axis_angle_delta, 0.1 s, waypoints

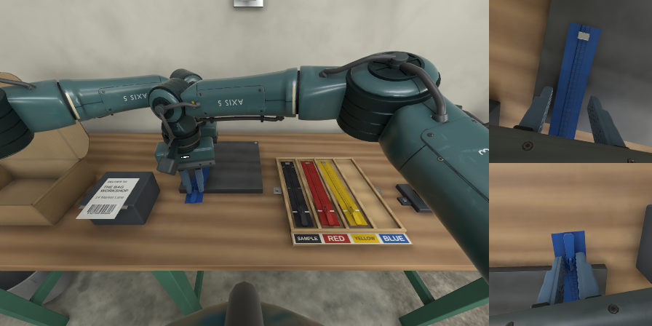R 428 118 866, -1 -1 -100, -19 98 -1, 16. L 537 126 857, 0 1 -100, 4 -100 -1, 47. Base. Head 0 39. Camera 115 0 1192, 78 0 -63, 0 -100 0

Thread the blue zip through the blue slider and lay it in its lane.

right position: -0.1 0.0 5.4; rotation: 0.45 -0.11 0.89 0.8; gripper: 1.1
left position: 0.3 0.8 4.5; rotation: 0.20 0.90 0.39 0.1
base: 0.0 0.0 0.0
head: 0.1 -0.1
